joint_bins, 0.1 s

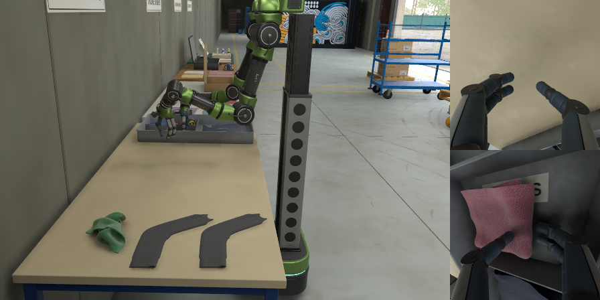R joints 22 14 71 58 -107 75, 514 -250 851, 0 37 -93, 0 -93 -37, 36, tips 0 -27 145, 12 26 147, -12 26 147. L joints 13 9 107 31 -90 134, 547 269 985, -1 0 -100, 76 -64 0, 36, tips 0 27 145, 12 -26 147, -12 -26 146. Torso joints 713. Base. Camera 250 2155 1556, 0 -95 -32, -100 -1 2

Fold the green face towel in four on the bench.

125 125 136 120 130 131 68 128 128 128 128 128 128 128 129 128 128 128 128 128 128 128 73 128 128 128 128 128 128 128 128 128 128 128 128 128
